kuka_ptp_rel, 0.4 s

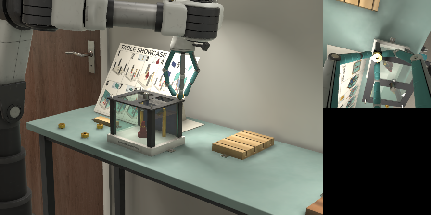R joints 83 52 -84 92 -93 91 57, 533 -230 176, -2 2 -100, -96 29 3, 28, tips 0 -20 198, 18 10 199, -18 10 199. Torso joints 457. Base. Camera -795 -1333 637, 72 64 -28, 67 -74 1

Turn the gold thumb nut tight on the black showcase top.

PTP_REL {A1 1.82, A2 0.26, A3 -2.17, A4 0.59, A5 0.52, A6 -0.92, A7 -48.97}
GRIP(31.0)
SET_thumb({thumb_x 0.0, thumb_y -1.1, thumb_z -0.1})
SET_index({index_x 0.7, index_y 1.0, index_z 0.1})
SET_middle({middle_x -1.2, middle_y 1.1, middle_z -0.5})
SET_torso({t1 -2.5})
